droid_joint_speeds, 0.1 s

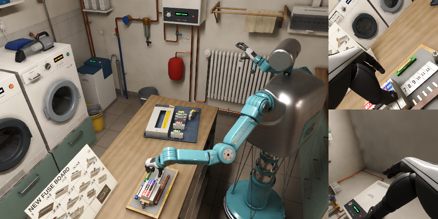R joints 38 61 -35 135 -29 -50 63, 528 -257 1295, 97 -11 -22, 25 32 91, 96, tips 15 -12 123, 21 106 124, 4 106 125. L joints -7 53 61 63 56 -74 -34, 255 773 981, 1 -1 -100, -90 -43 -1, 32, tips 15 -13 124, 14 -80 125, 5 -41 66. Torso joints 387. Base. Camera -467 1245 2014, 64 -50 -58, -63 -78 -3

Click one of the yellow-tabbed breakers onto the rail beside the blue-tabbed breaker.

[0.00, 0.00, 0.00, 0.00, 0.00, 0.00, 0.00, 0.00, 0.000, 0.000, 0.000, 0.000, 0.000, 0.000, 0.000, 0.000, 0.000, -0.05, -0.30, -0.22, 0.96, 0.08, -0.34, 0.25, 0.62, -0.001, -0.013, 0.001, 0.005, 0.010, 0.000, 0.000, 0.000, 0.000, 0.000, 0.000, 0.000, 0.00]
